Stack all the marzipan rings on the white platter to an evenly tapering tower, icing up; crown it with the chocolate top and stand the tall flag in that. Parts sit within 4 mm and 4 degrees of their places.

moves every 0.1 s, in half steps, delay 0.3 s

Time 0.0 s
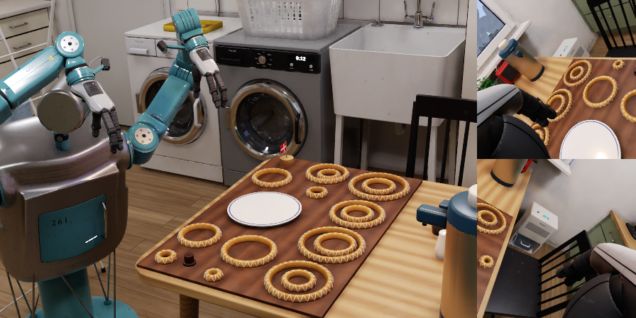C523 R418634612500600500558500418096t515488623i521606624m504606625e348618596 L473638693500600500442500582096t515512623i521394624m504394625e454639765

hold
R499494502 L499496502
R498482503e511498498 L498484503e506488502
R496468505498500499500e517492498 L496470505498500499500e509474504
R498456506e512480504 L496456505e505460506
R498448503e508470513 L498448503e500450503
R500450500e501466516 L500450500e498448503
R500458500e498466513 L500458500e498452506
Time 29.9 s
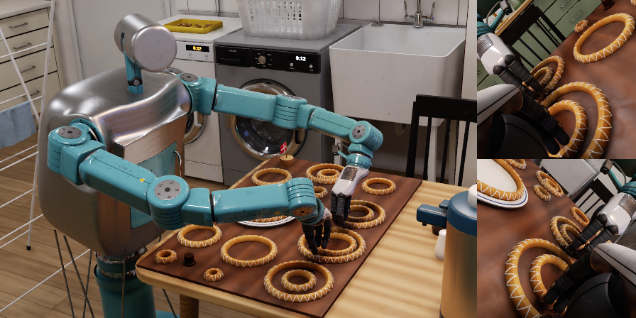C523 R537705600504600507551492586014t515532624i521562626m504562626e455659574 L557705633496600494552507585014t515468624i521438626m505439625e529657709

hold
hold
R508514506 L508514509
R514530511 L515528517
R510536510 L512534511500498500500
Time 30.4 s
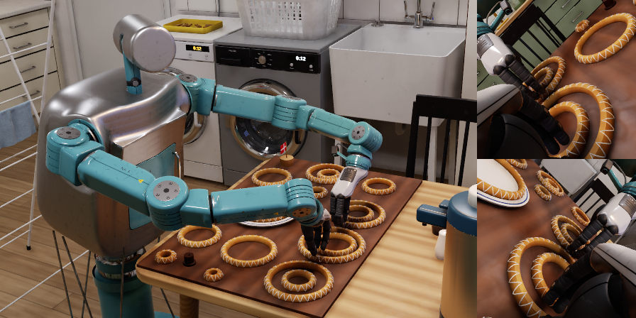C523 R537705600504600506551492586014t515532624i521562626m504562626e455659575 L557706633496600494552507585014t515468624i521438626m505439625e530657709

R505530504500498500500 L503532502
R500518500 L498520499
hold
R500502500i501500500
Lm499498501
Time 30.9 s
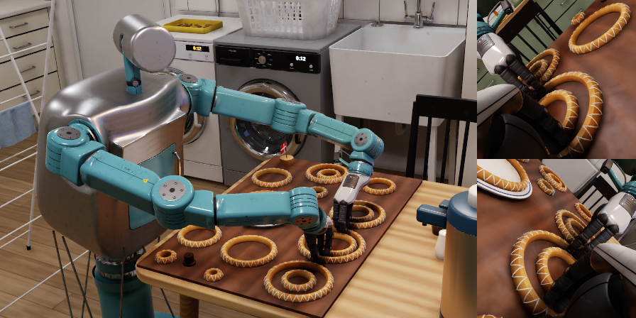C523 R539712601504600507550492586014t515532624i521562626m504562626e458661580 L559712635496600494552508585014t515468624i521438626m505440625e529660709

Rt500503500i501499499m500496499 Lt500497500i500504500m499499501
Rt500505500m500494499 Lt500495500i500506499
Ri500499500m500499500 Li500506499m500499500
Rt500504500i499501500 Lt500495500i500501499
Rt500504500 Lt500498500
Rt500504500 Lt501496499i500505499m500501500
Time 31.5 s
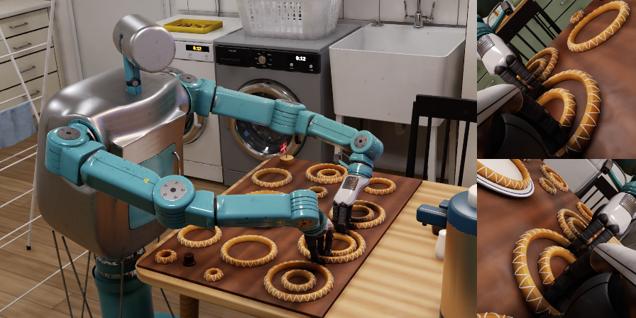C523 R539713602504600507550492586010t515536624i522562625m504560626e458661580 L558712635496600493552508585010t515465624i521441626m504440625e529661709

Rt500501499i500499500m500498499 Lt501495498i499507499m500502500
Rt501506498i500495499m500496499 Li499507498m500503500
Rt501511496i500492498m500494498 Lt500495498
Rt501513495i500491497m500493497 Li500506498
Lt501494498
R500498500 L502500501
R500496500 L502496501
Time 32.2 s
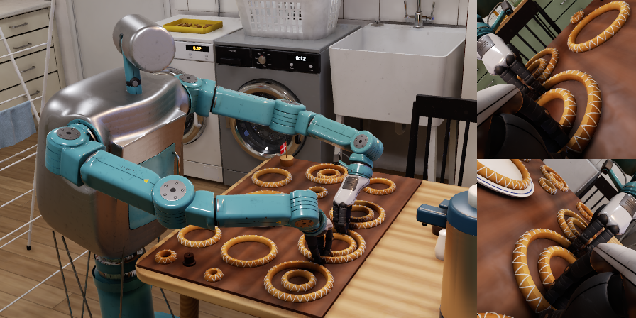C523 R539713601504600507550492586005t515540624i521560625m504560626e457661580 L558712635496600493552508585007t515463624i521442626m504441625e529661709

R501490498 L500490500
R498482499 L499484502
R494474505 L495474506
R488468516 L488468516t501493498i499507498m500502499
R474468538 L473468539
R455472559 L456472562t501492498m500503499e502492597
